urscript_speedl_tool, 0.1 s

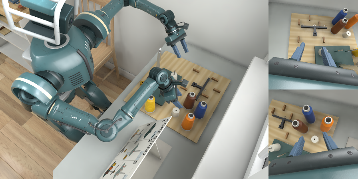R 207 860 556, 54 84 -4, -6 0 -100, 58. L 258 845 852, 45 74 -49, -73 -1 -68, 52. Base. Camera 1770, -1 81 58, 100 1 0

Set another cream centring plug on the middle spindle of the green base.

speedl(in_tool([-0.091, -0.016, 0.173, 0.00, 0.00, 0.00]), a=5) # right
rq_move(120) # right
speedl(in_tool([0.000, 0.000, 0.000, 0.00, 0.00, 0.00]), a=5) # left
rq_move(135) # left
set_base([0.000, 0.000, 0.00])
